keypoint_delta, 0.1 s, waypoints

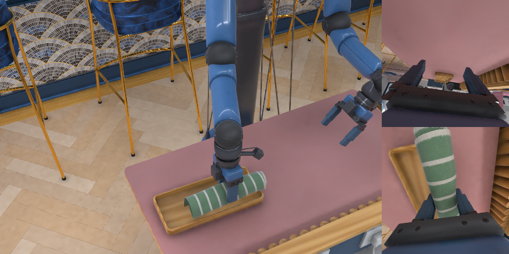R 96 1107 856, 3 100 -7, 40 -7 -91, 49. L 464 1110 1101, -59 77 -26, 40 0 -92, 94. Base. Camera 1201, -1 70 71, 100 1 0

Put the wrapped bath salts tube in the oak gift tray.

R462524490503500491494501507 L499499501501501499501502499 B500499500
